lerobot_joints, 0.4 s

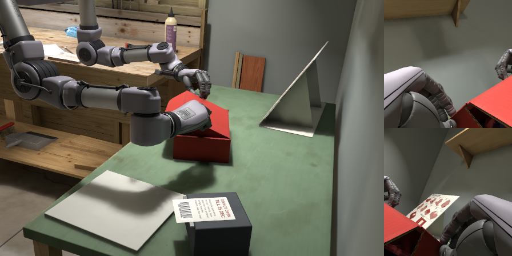R joints 23 8 72 88 -69 -66, 579 -95 113, 14 73 -67, 49 53 69, 0, tips 15 43 120, 21 57 122, 5 53 120, -12 42 59, -27 38 54. L joints -6 4 108 67 -38 -45, 515 130 115, 50 -55 -67, -70 21 -69, 3, tips 14 -40 121, 21 -58 122, 5 -59 122, -11 -40 60, -27 -38 55. Torso joints 694. Base. Camera 841 -1028 515, -26 88 -39, 95 31 5
{"right_j1.pos": 22.7, "right_j2.pos": 8.2, "right_j3.pos": 71.9, "right_j4.pos": 88.4, "right_j5.pos": -69.1, "right_j6.pos": -65.8, "right_grip.pos": 0, "right_thumb_x.pos": 15.5, "right_thumb_y.pos": 42.9, "right_thumb_z.pos": 119.8, "right_index_x.pos": 21.4, "right_index_y.pos": 56.9, "right_index_z.pos": 122.4, "right_middle_x.pos": 5.0, "right_middle_y.pos": 53.4, "right_middle_z.pos": 120.5, "right_ring_x.pos": -11.6, "right_ring_y.pos": 41.6, "right_ring_z.pos": 58.6, "right_little_x.pos": -27.3, "right_little_y.pos": 38.4, "right_little_z.pos": 53.9, "left_j1.pos": -6.2, "left_j2.pos": 4.0, "left_j3.pos": 107.9, "left_j4.pos": 66.5, "left_j5.pos": -38.0, "left_j6.pos": -44.7, "left_grip.pos": 3, "left_thumb_x.pos": 14.1, "left_thumb_y.pos": -40.4, "left_thumb_z.pos": 120.8, "left_index_x.pos": 21.4, "left_index_y.pos": -57.5, "left_index_z.pos": 122.2, "left_middle_x.pos": 5.0, "left_middle_y.pos": -58.7, "left_middle_z.pos": 122.3, "left_ring_x.pos": -11.4, "left_ring_y.pos": -40.3, "left_ring_z.pos": 60.4, "left_little_x.pos": -27.1, "left_little_y.pos": -37.6, "left_little_z.pos": 55.1, "t1.pos": 693.8, "forward.pos": 0.0, "left.pos": 0.0, "turn_left.pos": 0.0}

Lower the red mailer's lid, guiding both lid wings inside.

{"right_j1.pos": 22.7, "right_j2.pos": 8.2, "right_j3.pos": 71.8, "right_j4.pos": 88.4, "right_j5.pos": -69.1, "right_j6.pos": -65.8, "right_grip.pos": 3, "right_thumb_x.pos": 15.2, "right_thumb_y.pos": 38.9, "right_thumb_z.pos": 122.3, "right_index_x.pos": 21.4, "right_index_y.pos": 58.9, "right_index_z.pos": 124.4, "right_middle_x.pos": 5.0, "right_middle_y.pos": 57.1, "right_middle_z.pos": 123.4, "right_ring_x.pos": -11.6, "right_ring_y.pos": 42.4, "right_ring_z.pos": 57.1, "right_little_x.pos": -27.3, "right_little_y.pos": 39.4, "right_little_z.pos": 51.9, "left_j1.pos": -6.2, "left_j2.pos": 3.9, "left_j3.pos": 107.6, "left_j4.pos": 66.7, "left_j5.pos": -37.9, "left_j6.pos": -45.1, "left_grip.pos": 12, "left_thumb_x.pos": 15.9, "left_thumb_y.pos": -33.6, "left_thumb_z.pos": 123.6, "left_index_x.pos": 22.4, "left_index_y.pos": -62.1, "left_index_z.pos": 124.5, "left_middle_x.pos": 5.0, "left_middle_y.pos": -60.2, "left_middle_z.pos": 123.7, "left_ring_x.pos": -11.5, "left_ring_y.pos": -41.6, "left_ring_z.pos": 56.2, "left_little_x.pos": -27.1, "left_little_y.pos": -38.6, "left_little_z.pos": 53.1, "t1.pos": 693.7, "forward.pos": -0.2, "left.pos": 0.2, "turn_left.pos": 0.0}
